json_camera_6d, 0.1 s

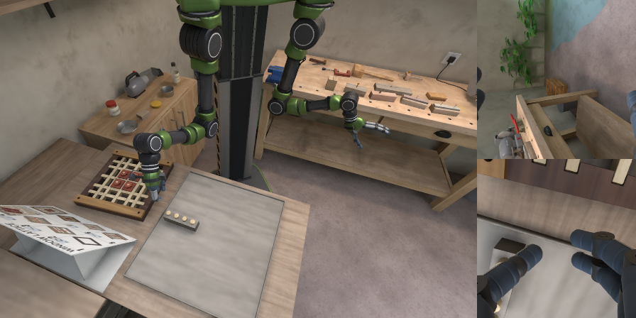R -323 139 912, -5 63 78, -9 -78 62, 25, tips 0 -22 146, 12 21 147, -12 21 147. L 659 -99 1098, 80 60 7, -41 45 80, 126, tips 0 75 145, 12 -74 147, -12 -74 147. Base. Camera 882, 4 -66 -75
{"right": {"position": [-0.323, 0.139, 0.912], "rotation": [-0.995, 0.033, -0.096, -0.086, -0.779, 0.621], "gripper": 0.025, "thumb": [0.000, -0.022, 0.146], "index": [0.012, 0.021, 0.147], "middle": [-0.012, 0.021, 0.147]}, "left": {"position": [0.659, -0.099, 1.098], "rotation": [-0.448, 0.662, -0.601, -0.406, 0.448, 0.797], "gripper": 0.126, "thumb": [0.000, 0.075, 0.145], "index": [0.012, -0.074, 0.147], "middle": [-0.012, -0.074, 0.147]}, "base": [0.000, 0.000, 0.000]}

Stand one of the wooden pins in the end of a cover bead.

{"right": {"position": [-0.292, 0.179, 0.883], "rotation": [-0.987, 0.093, -0.132, -0.156, -0.767, 0.622], "gripper": 0.025, "thumb": [0.000, -0.022, 0.146], "index": [0.012, 0.021, 0.147], "middle": [-0.012, 0.021, 0.147]}, "left": {"position": [0.659, -0.099, 1.098], "rotation": [-0.449, 0.662, -0.601, -0.406, 0.448, 0.796], "gripper": 0.126, "thumb": [0.000, 0.075, 0.145], "index": [0.012, -0.074, 0.147], "middle": [-0.012, -0.074, 0.147]}, "base": [0.000, 0.000, 0.000]}
